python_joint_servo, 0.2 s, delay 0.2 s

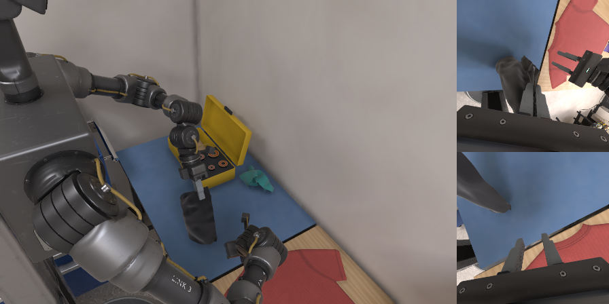R joints 30 33 -50 88 -61 -26 36, 469 -163 100, 12 45 -88, 96 -27 0, 33. L joints 58 21 -77 108 -71 -24 163, 421 6 236, 1 -45 -89, -1 -89 45, 2. Torso joints 930. Base. Camera 88 -672 1072, 41 64 -65, 85 -52 3
right.servo_j([0.531, 0.571, -0.876, 1.534, -1.071, -0.449, 0.635])
right.gripper.move(0.033)
left.servo_j([1.015, 0.363, -1.343, 1.880, -1.232, -0.413, 2.838])
left.gripper.move(0.002)
torso.move(0.930)
base.move(0.000, 0.000, 0.000)

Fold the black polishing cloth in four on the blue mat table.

left.servo_j([0.954, 0.488, -1.324, 1.941, -1.181, -0.401, 2.746])
left.gripper.move(0.005)
